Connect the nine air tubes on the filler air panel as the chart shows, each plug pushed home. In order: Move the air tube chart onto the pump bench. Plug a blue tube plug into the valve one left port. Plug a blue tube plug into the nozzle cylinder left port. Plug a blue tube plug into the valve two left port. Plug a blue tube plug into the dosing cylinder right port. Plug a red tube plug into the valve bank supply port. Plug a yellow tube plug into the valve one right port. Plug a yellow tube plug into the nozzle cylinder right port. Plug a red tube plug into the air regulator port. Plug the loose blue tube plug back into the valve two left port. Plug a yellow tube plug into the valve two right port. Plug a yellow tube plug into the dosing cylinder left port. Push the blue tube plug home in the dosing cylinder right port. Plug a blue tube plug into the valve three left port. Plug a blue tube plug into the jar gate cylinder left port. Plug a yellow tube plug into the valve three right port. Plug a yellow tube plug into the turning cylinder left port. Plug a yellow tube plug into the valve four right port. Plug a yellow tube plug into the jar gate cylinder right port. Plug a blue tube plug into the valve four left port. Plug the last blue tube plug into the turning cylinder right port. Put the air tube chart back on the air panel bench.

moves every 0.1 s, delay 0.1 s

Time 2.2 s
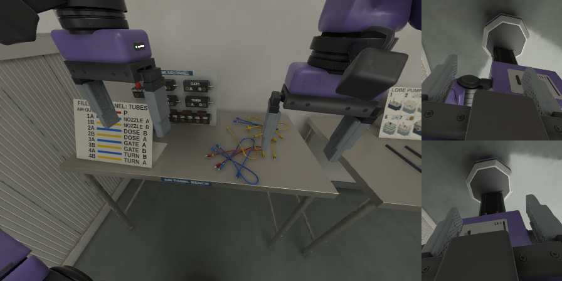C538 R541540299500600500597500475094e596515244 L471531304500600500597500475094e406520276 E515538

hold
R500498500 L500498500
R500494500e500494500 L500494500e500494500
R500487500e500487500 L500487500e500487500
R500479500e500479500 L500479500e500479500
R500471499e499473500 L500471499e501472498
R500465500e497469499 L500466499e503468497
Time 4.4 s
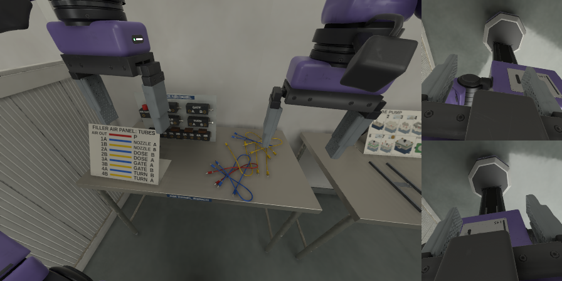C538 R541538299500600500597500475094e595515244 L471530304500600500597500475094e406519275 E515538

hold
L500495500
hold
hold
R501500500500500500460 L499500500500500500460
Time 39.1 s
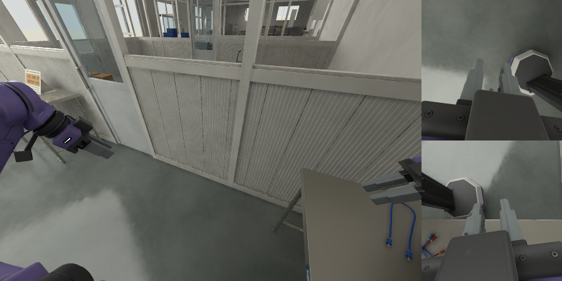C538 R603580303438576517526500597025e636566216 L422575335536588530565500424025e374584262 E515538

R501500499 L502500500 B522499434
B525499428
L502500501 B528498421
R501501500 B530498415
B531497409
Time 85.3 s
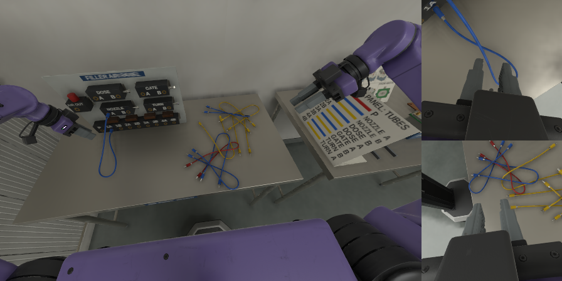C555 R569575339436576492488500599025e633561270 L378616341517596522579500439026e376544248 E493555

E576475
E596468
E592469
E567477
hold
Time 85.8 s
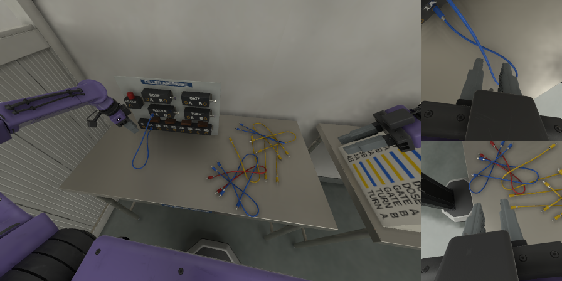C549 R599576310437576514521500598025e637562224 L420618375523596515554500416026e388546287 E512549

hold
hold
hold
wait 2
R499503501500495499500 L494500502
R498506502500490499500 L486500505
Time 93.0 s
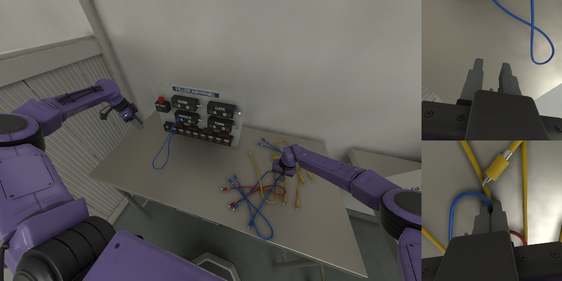C546 R591671350501600503593500463006e607577275 L411619394525596512543500410026e396552305 E520546

hold
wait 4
L508501498500499500500
L517502494501497499500e492501491
L531504487503495499500e486500484
L544506481504492499500e483500479
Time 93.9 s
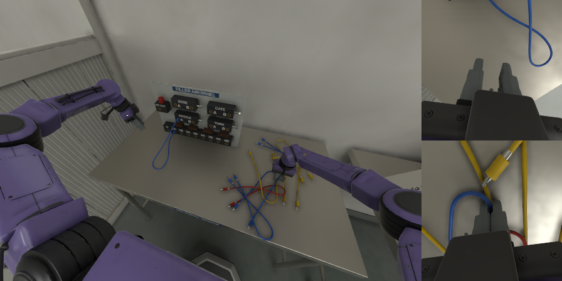C546 R591671349501600503593500463006e607577275 L414619393525596513544501410026e396552304 E520546

L556507476505491499500e484498478
L565508473506490498500e487496481
L570508471507489498500e493491485
L573508470507489498500e500484490
L573508470508490497500
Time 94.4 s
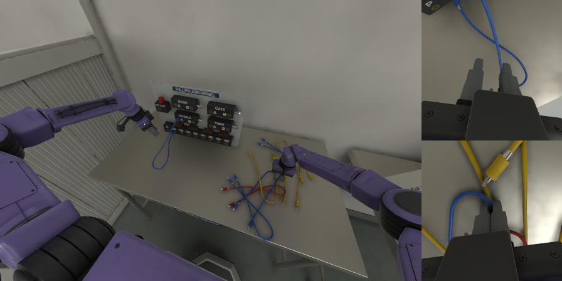C546 R591671350501600503593500463006e607577275 L435622385524594523555507417026e391551297 E520546

L573509470508490497500
L573509471509491497500e527463508
L573510472509491497500e539458514
L574511472509492496500e551456518
L575512473509492495500e561458521
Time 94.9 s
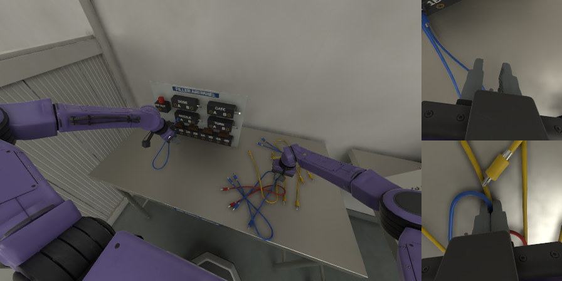C546 R591671350501600503593500463006e607577275 L462625374522590537566514426026e398539298 E520546

L576514473507491493500e564467523
L576517472505490492500e559483527
L576520473503487489500e551501532
L575522475502483487500
L573524479500477487500
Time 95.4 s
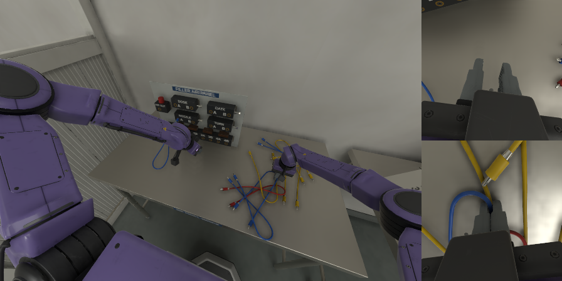C546 R591670350501600503593500463006e607577275 L489630364523585547577514437026e419528307 E520546

L570525482499471488500
L565526485498465491500
L559527487497461494500
L553527488496460496500
L548527488495460497500e582523503
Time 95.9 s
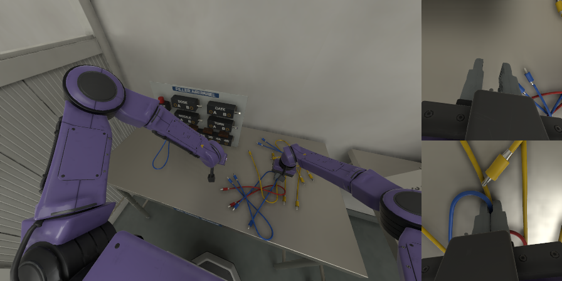C546 R591670349501600503593500463006e607577275 L513640358513583554596503473026e445534319 E520546

L545531487496461498500e578529499
L544536485497463498500e574536495
L542540485499468499500e569541492
L539541485500474499500e561543489
L532536487501481500500e546538489
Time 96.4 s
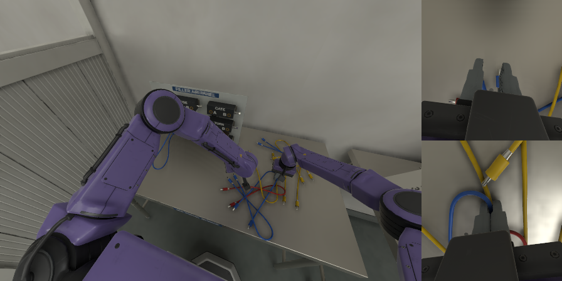C546 R591671349501600503593500463006e607577275 L530653354489586551598500521026e474545319 E520546

L524529490502487500500
L514518494
L507510497
L503504499
L501501500500500499500
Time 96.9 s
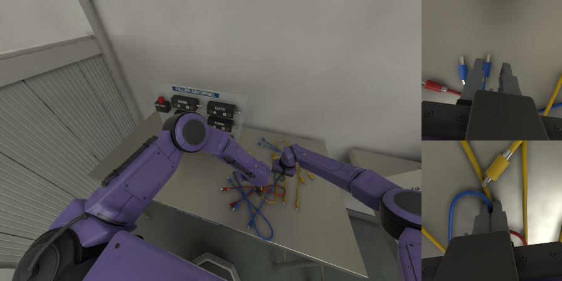C546 R591670350501600503593500463006e607577275 L537661350481585550594500535026e488556316 E520546

hold
hold
L498505499497501499500
L496509497495502499500
L495513496494502498500
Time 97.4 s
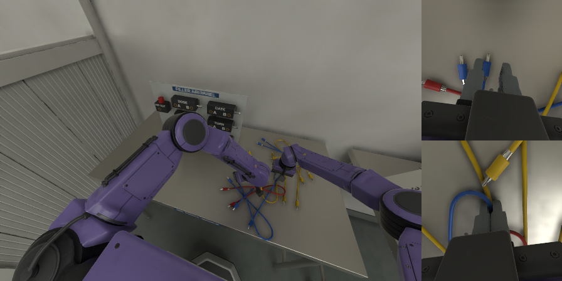C546 R591670350501600503593500463006e607577275 L537662350482585549594499535026e488556316 E520546

L496516497
L497516498497501499500
L499516499
L500511500
hold
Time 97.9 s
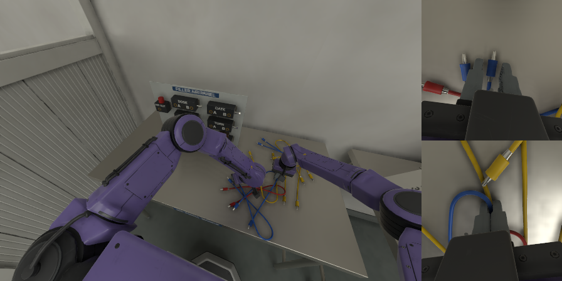C546 R591670349501600503593500463006e607577275 L536667349484588545594500533026e486559318 E520546

hold
hold
hold
L500500500500500500474
hold
hold
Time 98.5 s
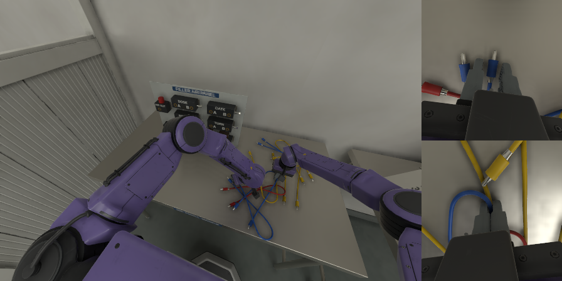C546 R591670350501600503593500463006e607577275 L536668349484588545594500533020e487560318 E520546

hold
L499496502
L496489505e490492504
L489477509500501501500
L480465514499503502500
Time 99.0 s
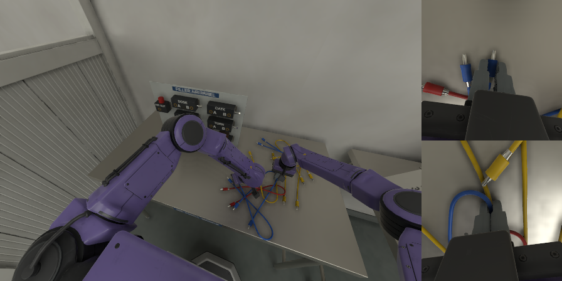C546 R591670350501600503593500463006e607577275 L535667349484588545594500533013e486559318 E520546

L468457519499506504500
L454456523499510507500e453462509
L442459526499515510500e446463508
L434463527499518512500e440467507
L430466528499520514500e438470503
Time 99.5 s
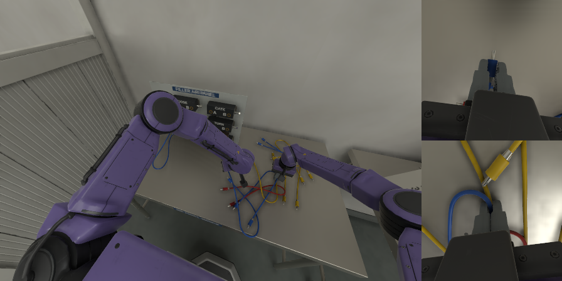C546 R591670350501600503593500463006e607577275 L521652357484587546597506522013e473547321 E520546

L429468528500520514500e437473499
L428468528501521515500e435476495
L428468529502521514500e434478491
L428468529502521514500e432482487
L428468529503521514500e431485483
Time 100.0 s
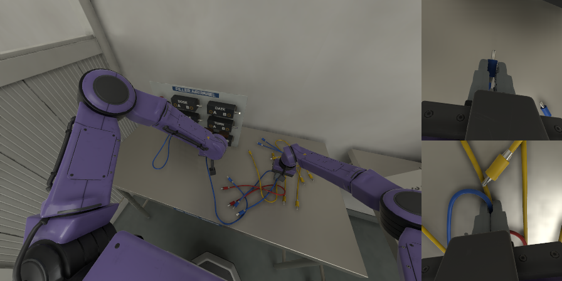C546 R591670350501600503593500463006e607577275 L494639367482584552597523496013e449536321 E520546

L431474533504520514500e435493483
L437485540504519512500e444503487
L449503548503515510500e463515498
L465522556e486526512
L479538560502505504500e506535523
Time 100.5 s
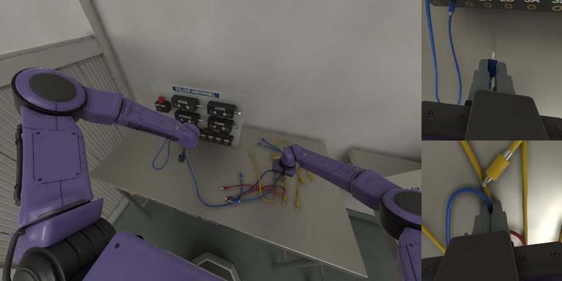C546 R592670350501600504593500463006e607577275 L471632381483579559589538474013e426534315 E520546

L489547563e519542528
L494550561
R501503500 L496549556
L497543547
L498534537
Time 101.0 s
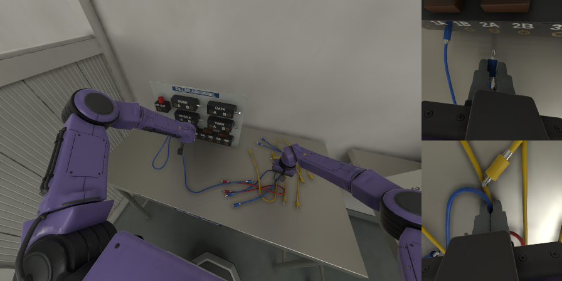C546 R591670349501600503593500463006e607577275 L465649403482578560587541472013e431548324 E520546

L500523525
L501513514
hold
L502503502
hold
